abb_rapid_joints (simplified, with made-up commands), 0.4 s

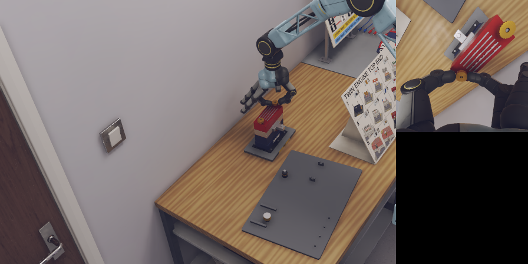R joints 14 46 10 87 -10 48 -44, 808 -92 156, 0 0 -100, 72 70 0, 22, tips 0 -25 158, 30 125 157, 0 20 160, -30 120 161. Torso joints 556. Camera -174 1180 1424, 58 -50 -65, -73 -66 -14
MoveAbsJ [13.7,46.1,10.2,87.2,-10.0,47.8,-44.0], v10, fine, tool0;
g_MoveTo 21.9;
Set_thumb [0.0,-24.9,157.8];
Set_index [30.3,124.6,156.9];
Set_middle [0.0,20.3,159.9];
Set_ring [-30.3,120.4,160.8];
Set_torso [555.8];

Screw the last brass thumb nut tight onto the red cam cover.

MoveAbsJ [6.6,45.6,-0.8,87.1,1.0,47.4,-6.5], v150, fine, tool0;
g_MoveTo 3.3;
Set_thumb [0.0,-16.8,154.6];
Set_index [30.3,112.0,167.0];
Set_middle [0.0,9.0,154.2];
Set_ring [-30.3,110.6,168.6];
